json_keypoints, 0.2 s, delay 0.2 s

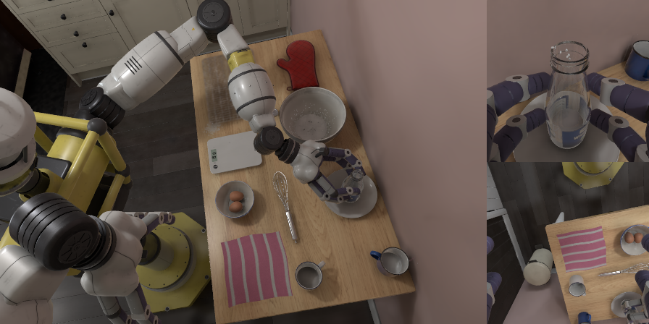R 468 -130 1255, 0 0 -100, -21 98 0, 202, tips 29 -117 235, 29 116 235, -29 116 235, -29 -116 235. L 919 331 881, 89 -10 -45, -11 -99 1, 45, tips 30 35 234, 29 -35 234, -29 -45 235, -29 45 235. Camera 814 -168 2014, -23 40 -89, 96 25 -14
{"right": {"points": [467.3, -130.4, 1375.4, 491.2, -238.4, 1255.2, 444.2, -21.7, 1255.6], "thumb": [29.5, -116.6, 234.6], "index": [29.5, 116.4, 234.7], "middle": [-29.5, 116.4, 234.7], "ring": [-29.5, -116.4, 234.7]}, "left": {"points": [812.7, 343.1, 935.2, 915.4, 298.3, 881.2, 922.8, 362.7, 880.8], "thumb": [29.7, 35.4, 233.8], "index": [29.5, -35.0, 234.0], "middle": [-29.5, -44.6, 235.2], "ring": [-29.5, 44.8, 235.3]}}

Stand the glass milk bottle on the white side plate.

{"right": {"points": [467.5, -130.4, 1375.1, 491.4, -238.4, 1254.9, 444.3, -21.8, 1255.4], "index": [29.5, 116.3, 234.7], "middle": [-29.5, 116.3, 234.7], "ring": [-29.5, -116.3, 234.7]}, "left": {"points": [813.4, 343.5, 934.2, 913.9, 280.9, 880.1, 925.3, 381.3, 879.5], "thumb": [29.7, 53.0, 234.8], "index": [29.5, -52.2, 234.8], "middle": [-29.5, -54.1, 234.8], "ring": [-29.5, 55.2, 234.8]}}
